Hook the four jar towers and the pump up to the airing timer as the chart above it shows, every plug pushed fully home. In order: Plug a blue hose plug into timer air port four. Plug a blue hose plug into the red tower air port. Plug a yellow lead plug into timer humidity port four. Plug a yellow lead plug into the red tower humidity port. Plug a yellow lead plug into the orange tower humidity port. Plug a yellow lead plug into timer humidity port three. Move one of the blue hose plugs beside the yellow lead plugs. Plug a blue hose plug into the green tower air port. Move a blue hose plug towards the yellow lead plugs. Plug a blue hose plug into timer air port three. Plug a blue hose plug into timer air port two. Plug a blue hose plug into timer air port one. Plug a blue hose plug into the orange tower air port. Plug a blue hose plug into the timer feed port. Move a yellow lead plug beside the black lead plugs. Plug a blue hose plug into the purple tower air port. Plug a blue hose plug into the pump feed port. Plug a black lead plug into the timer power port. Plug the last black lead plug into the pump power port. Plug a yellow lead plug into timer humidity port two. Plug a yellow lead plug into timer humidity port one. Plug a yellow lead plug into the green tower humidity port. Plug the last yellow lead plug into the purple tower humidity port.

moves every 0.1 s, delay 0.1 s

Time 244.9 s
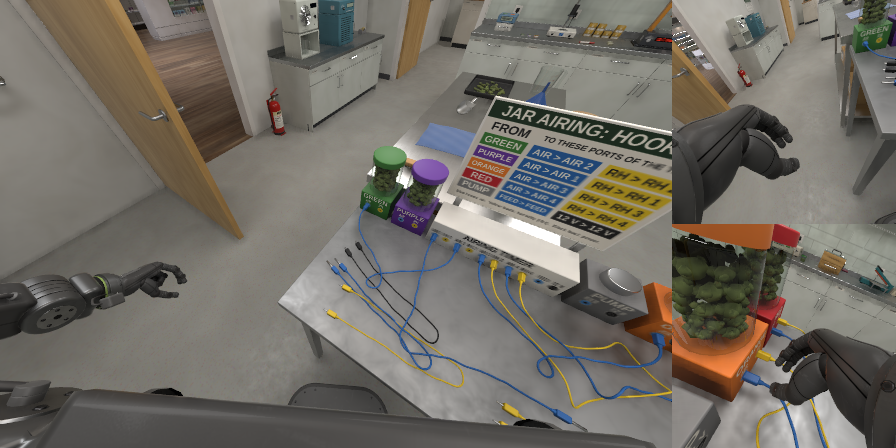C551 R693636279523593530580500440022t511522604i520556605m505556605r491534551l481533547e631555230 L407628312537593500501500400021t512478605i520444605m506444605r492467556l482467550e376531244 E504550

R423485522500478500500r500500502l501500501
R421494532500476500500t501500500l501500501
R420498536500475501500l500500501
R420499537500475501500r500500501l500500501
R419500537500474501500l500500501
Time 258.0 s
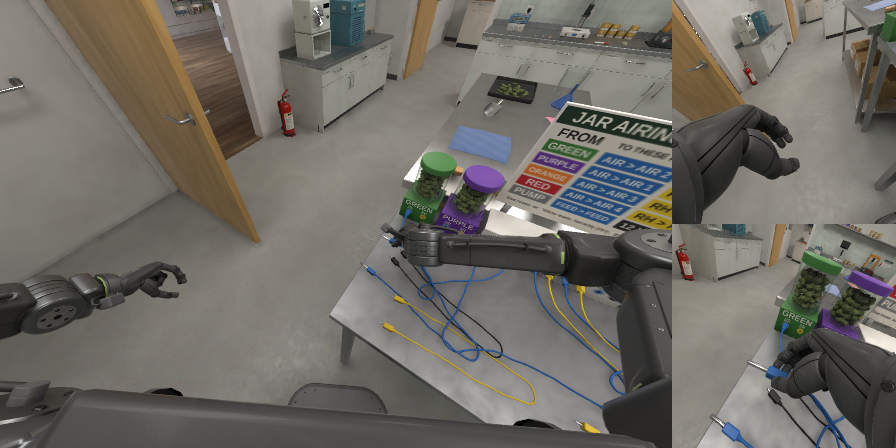C551 R546631347470593523561500579009t512529604i521550605m506551605r491536547l481536543e609566288 L407628312537593500501500400021t512478605i520444605m506444605r492467556l482467550e376531243 E504550

Rt504521492i497489496
hold
hold
R510500496500503500500
R521501491500507500500
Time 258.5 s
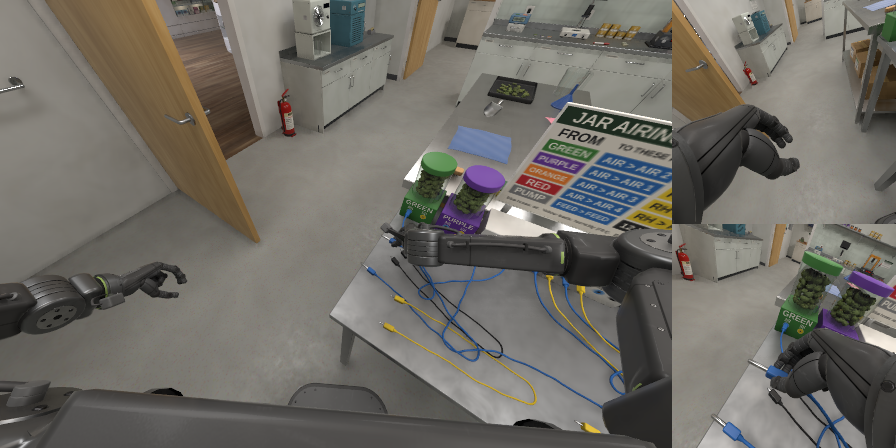C551 R546631347470593523561500579009t513529605i519550605m506550605r491536547l481536543e610566288 L407628312537593500501500400021t512478605i520444605m506444605r492467556l482467550e376531243 E504550

R540502483500513500500
R557503476500519500500e527496468
R571503470500524500500t503521491
R578504467500526500500t503524489i498487495m499489495
R581504466500528500500t504527487i498485494m499488494
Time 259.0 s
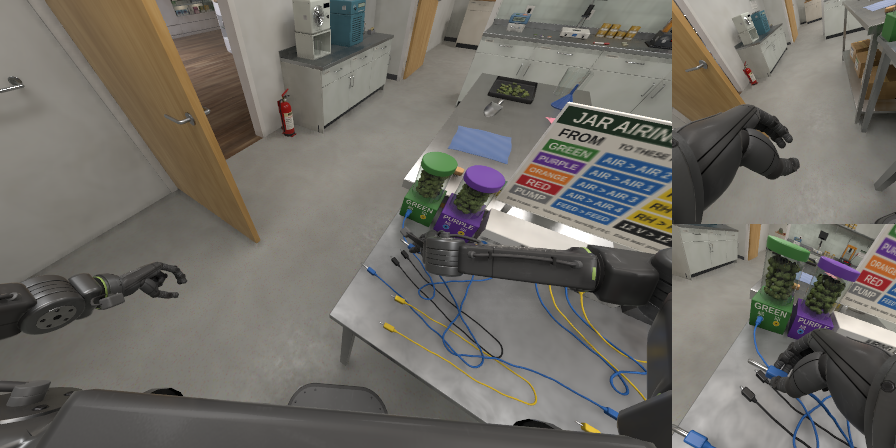C551 R561632341475593528574500567009t513529605i519550605m506550605r491536547l481536543e617566279 L407628312538593500501500400021t512478605i520444605m506444605r492467556l482467550e376530243 E504550

R582505466500528500500t504528486m499487493e526492449
R582505465500528500500e522489450
R582505465500528499500e519486452
R582504465500528499500i497485493
R582504466499529499500
